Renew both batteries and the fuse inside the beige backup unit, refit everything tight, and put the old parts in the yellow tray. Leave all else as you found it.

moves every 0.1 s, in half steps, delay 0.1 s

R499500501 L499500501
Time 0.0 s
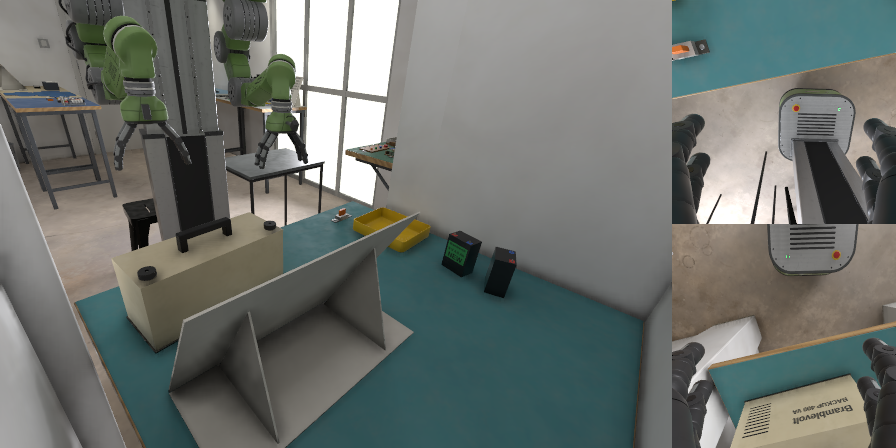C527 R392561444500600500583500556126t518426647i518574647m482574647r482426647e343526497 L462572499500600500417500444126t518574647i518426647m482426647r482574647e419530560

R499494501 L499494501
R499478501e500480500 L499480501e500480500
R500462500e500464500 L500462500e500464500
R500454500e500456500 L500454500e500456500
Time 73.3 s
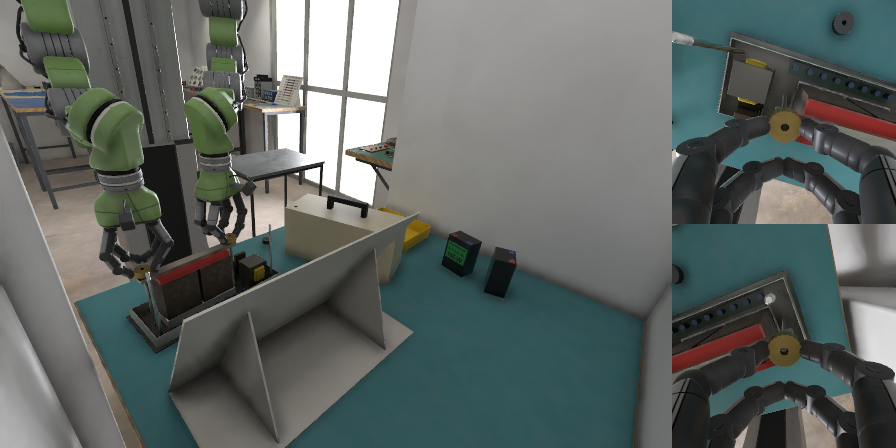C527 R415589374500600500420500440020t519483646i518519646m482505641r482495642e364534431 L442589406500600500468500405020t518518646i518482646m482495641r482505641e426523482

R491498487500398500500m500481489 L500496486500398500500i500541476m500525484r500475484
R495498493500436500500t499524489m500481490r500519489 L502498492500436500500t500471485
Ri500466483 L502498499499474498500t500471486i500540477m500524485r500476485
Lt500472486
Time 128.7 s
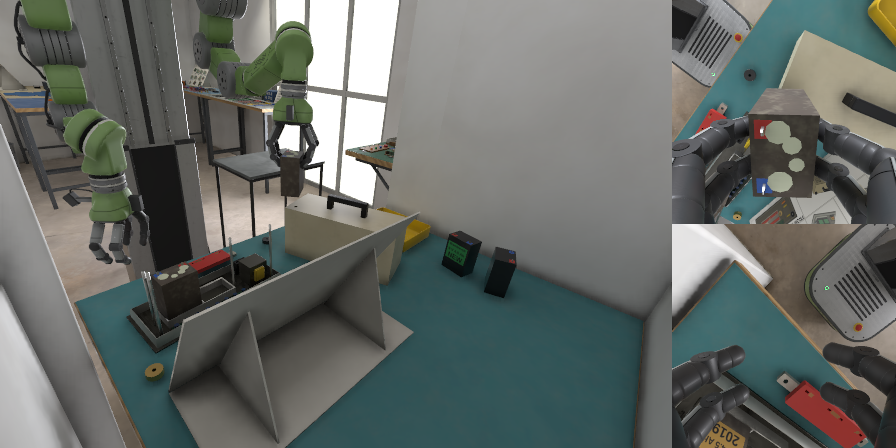C527 R391601401500600500491500600060t518463638i518538638m482538639r482462639e340544459 L478558451500600499600500496040t518527646i518472646m482472646r482528646e429517506

L604514596503460498500e530502511
L610514590503460498500e541502503
L614512582502462499500e557500498
Re498498501 L619512578501462497500e570500496
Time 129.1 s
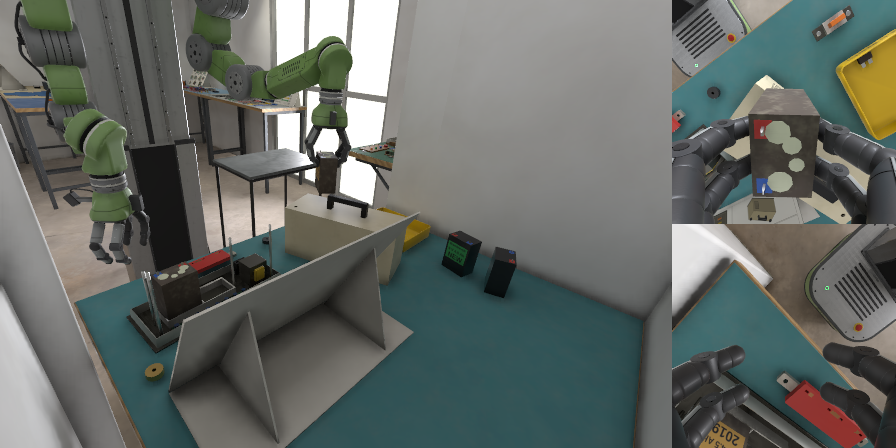C527 R391601401500600500491500600060t518463638i518538638m482538639r482462639e340545459 L500562470499600500597501524040t518527646i518472646m482472646r482528646e435518508

L618510574501460497500e578496497
L620510573501460497500e585490500
Re500498500 L620512573501462497500
L620512573502462496500
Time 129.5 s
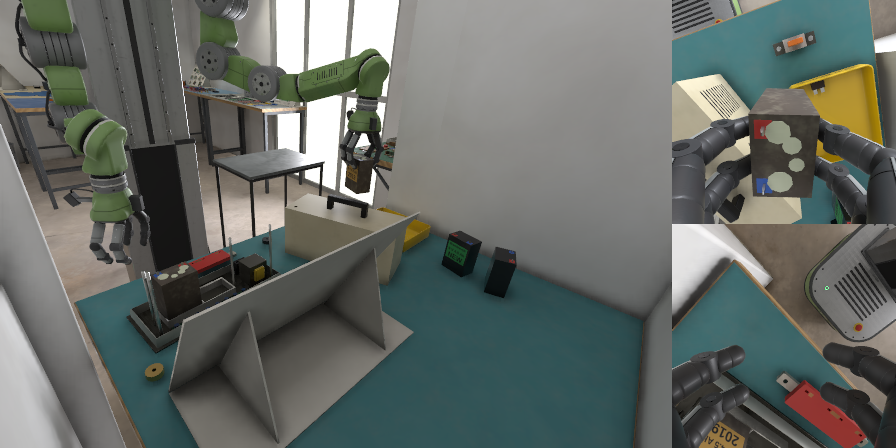C527 R391601401500600500491500600060t518463638i518538638m482538639r482462639e340545459 L525566485499600499587502549040t518527646i518472646m482472646r482528646e451517508

Re500494500 L616518571502462496500e596492512
Re502498499 L599548560501466497500e584504513
Re502496499 L579578548499474496500e567506513
L544606528499484496500i500550471m500550471r500451473
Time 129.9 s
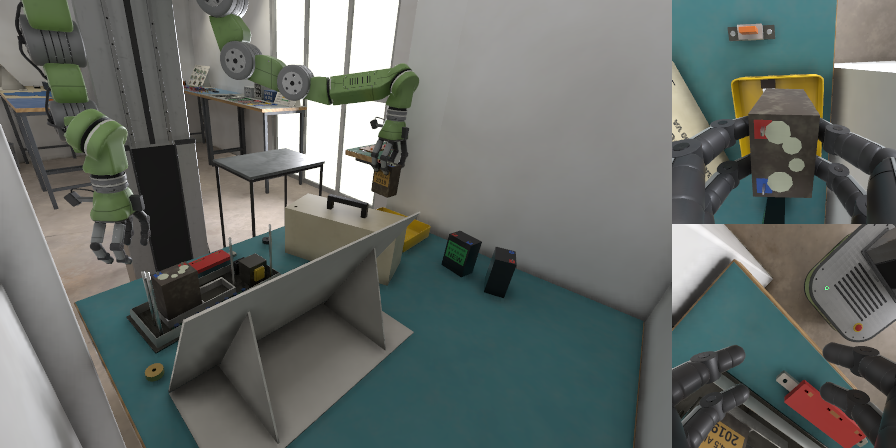C527 R391601402500600500491500600060t518463638i518538638m482538639r482462639e340544459 L548575498498600500572502569040t518527646i518472646m482472646r482528646e470515510

L515610511
L498592501
L497562499
L497538499
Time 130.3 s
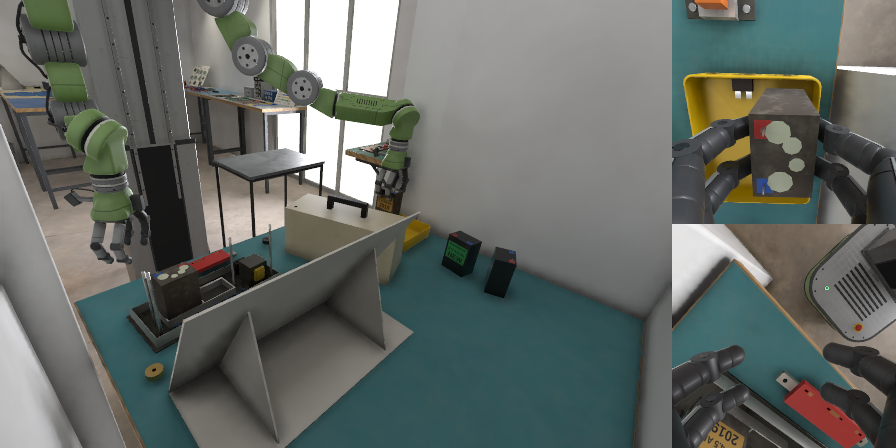C527 R391601402500600500491500600060t518463638i518538638m482538639r482462639e339544459 L552597501499600500569501573040t518527646i518472646m482472646r482528646e477518512

L497522499501500497500
hold
L497496499
hold
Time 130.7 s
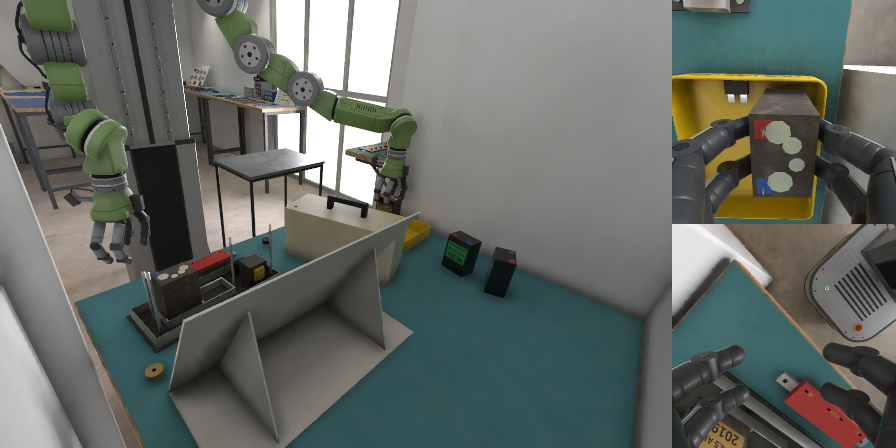C527 R391601402500600500491500600060t518463638i518538638m482538639r482462639e339544459 L552602501500600500569500573040t518527646i518472646m482472646r482528646e478519511

hold
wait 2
L494492499
hold
hold
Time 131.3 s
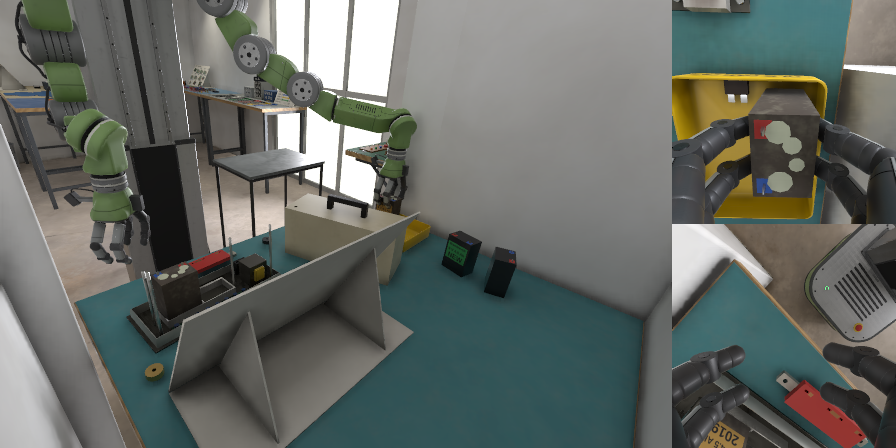C527 R391601402500600500491500600060t518463638i518538638m482538639r482462639e339544459 L551602501500600500569500573040t518527646i518472646m482472646r482528646e477519511

hold
L497496499t500481494i500529490m500529490r500472491
L497494499t500500501i500501500m500501500r500499500
Lt500501500i500499500m500499500r500501500
L496490501t500501500i500499500m500499500r500501500
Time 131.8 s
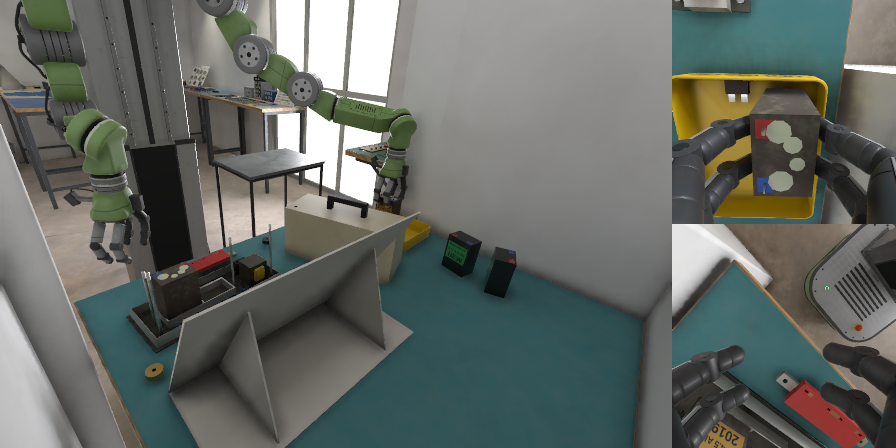C527 R391601402500600500491500600060t518463638i518538638m482538639r482462639e339544459 L552602501500600500569500573043t518529647i518470647m482471647r482529647e477519511

L496478501t500501499i500499500m500499500r500501500
L496460501t500502500i500498500m500498500r500501500
L496426501t500508500i500492500m500492500r500508500
L494394499t500513500i500487500m500487500r500514500
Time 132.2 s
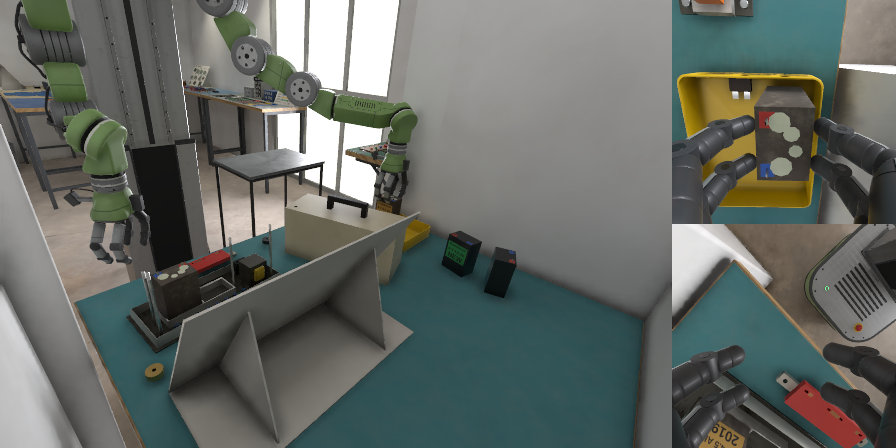C527 R391601401500600500491500600060t518463638i518538638m482538639r482462639e340544459 L551596501500600500569500573048t518532647i518468647m482468647r482531647e476519511

L487374492500504500500t500517500i500483500m500483500r500517500
L474372479501508502500
L446402452499518503500
L419438424499526503500
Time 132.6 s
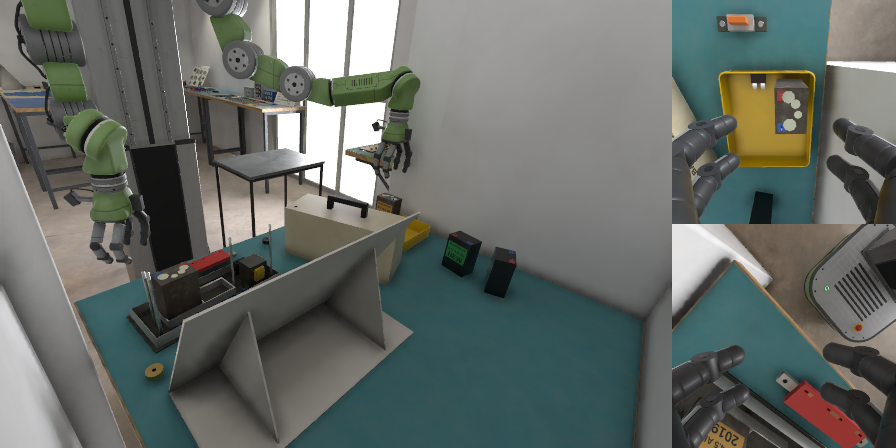C527 R391601402500600500491500600060t518463638i518538638m482538639r482462639e340544459 L548571498502600500571499570081t518549647i518452647m482452647r482548647e472516511

L402478410502532503500
L397500403502536503500r500501500e432512471
Re500502500 L395514403501536504500
L395516403499536503500
